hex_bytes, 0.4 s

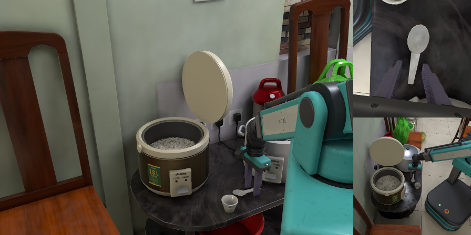R 272 849 1064, 0 100 0, -43 0 90, 43. Camera 1284, -1 44 90, 100 3 0

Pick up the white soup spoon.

7FE802828800800800AAF
